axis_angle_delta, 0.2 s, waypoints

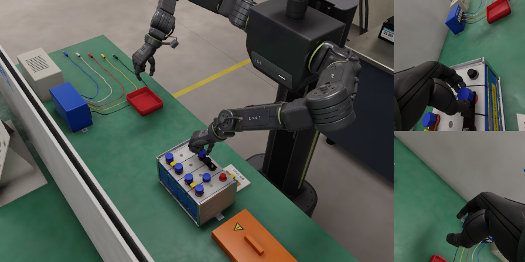R 465 -286 268, 0 0 -100, 100 1 0, 21, tips 13 16 105, 13 62 105, 5 36 62, -8 34 56, -18 33 50. L 462 48 158, 0 0 -100, -59 81 1, 20, tips 11 -22 104, 20 -55 105, 5 -55 105, -8 -36 47, -18 -35 42. Base. Camera 959 684 1055, -42 -57 -71, -80 60 0

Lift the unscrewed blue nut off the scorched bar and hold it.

right position: 0.0 0.0 0.0; thumb: 0.0 0.0 0.0; index: 0.1 0.0 0.0; middle: 0.0 0.0 -0.1; ring: 0.0 0.0 0.0; little: 0.0 0.0 0.0
left position: 0.1 0.0 0.0; rotation: 0.00 0.00 1.00 30.7; gripper: 0.6; thumb: 0.4 -1.5 -0.4; index: -0.1 0.7 -0.2; middle: 0.0 0.6 -0.2; ring: 0.0 0.0 0.0; little: 0.0 0.0 0.0
base: 0.0 0.0 0.0
